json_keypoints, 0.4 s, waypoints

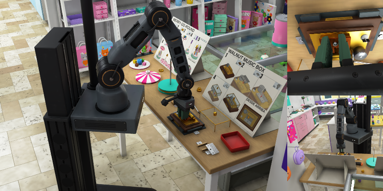R 376 102 60, -1 0 -100, -63 78 1, 16. Base. Camera 400 -1330 1027, -13 85 -51, 99 13 -3
{"arm": {"points": [377.6, 102.0, 180.2, 387.2, 88.0, 60.1, 365.0, 115.7, 60.4]}, "base": [0.0, 0.0, 0.000]}

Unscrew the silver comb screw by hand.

{"arm": {"points": [377.3, 102.6, 181.1, 381.5, 93.6, 61.0, 370.6, 110.4, 61.1]}, "base": [0.2, 0.0, 0.000]}
